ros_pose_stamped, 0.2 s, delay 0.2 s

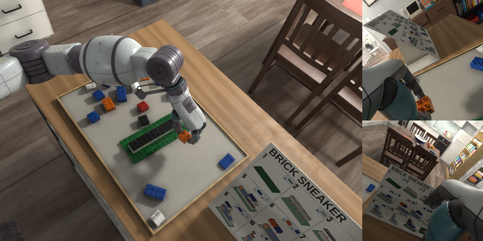R 671 -452 365, 0 0 -100, 100 0 0, 119, tips 21 -14 152, 30 130 154, 6 130 155. L 823 -47 80, 2 -4 -100, -27 96 -4, 12, tips 21 -35 152, 24 -81 154, 9 -54 80. Base. Camera 505 -319 848, 37 36 -85, 82 -56 12
right_pose: {position: {x: 0.6707, y: -0.4523, z: 0.3649}, orientation: {x: 0.707, y: 0.707, z: 0.000, w: 0.000}}
right_gripper: {position: 0.1190}
right_thumb: {thumb_x: 0.0213, thumb_y: -0.0136, thumb_z: 0.1519}
right_index: {index_x: 0.0299, index_y: 0.1296, index_z: 0.1536}
right_middle: {middle_x: 0.0058, middle_y: 0.1302, middle_z: 0.1545}
left_pose: {position: {x: 0.8232, y: -0.0471, z: 0.0803}, orientation: {x: -0.136, y: 0.991, z: -0.020, w: 0.006}}
left_gripper: {position: 0.0120}
left_thumb: {thumb_x: 0.0209, thumb_y: -0.0352, thumb_z: 0.1525}
left_index: {index_x: 0.0238, index_y: -0.0808, index_z: 0.1542}
left_middle: {middle_x: 0.0087, middle_y: -0.0544, middle_z: 0.0802}
base: {forward: 0.0000, left: 0.0000, turn_left: 0.000}

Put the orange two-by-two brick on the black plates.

right_pose: {position: {x: 0.6710, y: -0.4523, z: 0.3647}, orientation: {x: 0.707, y: 0.707, z: 0.000, w: 0.000}}
right_thumb: {thumb_x: 0.0212, thumb_y: -0.0135, thumb_z: 0.1519}
left_pose: {position: {x: 0.8360, y: 0.0239, z: 0.0751}, orientation: {x: -0.033, y: 0.999, z: -0.020, w: -0.001}}
left_gripper: {position: 0.0000}
left_thumb: {thumb_x: 0.0236, thumb_y: -0.0584, thumb_z: 0.1452}
left_index: {index_x: 0.0272, index_y: -0.0575, index_z: 0.1465}
left_middle: {middle_x: 0.0087, middle_y: -0.0553, middle_z: 0.0786}
base: {forward: 0.0001, left: -0.0001, turn_left: 0.000}
